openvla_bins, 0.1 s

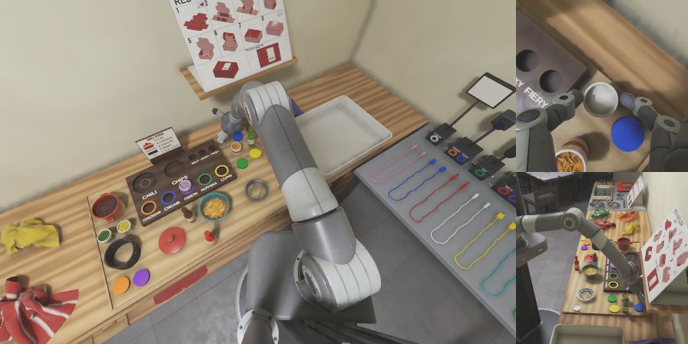R -182 -196 1116, -44 30 85, 36 -81 47, 55, tips 0 -40 176, 30 125 157, 0 38 178, -30 125 157. Base. Camera 923, 0 -51 -86

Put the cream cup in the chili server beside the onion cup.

128 128 128 128 128 128 78 128 129 128 128 128 128 128 127 128 128 128 128 128 128 128
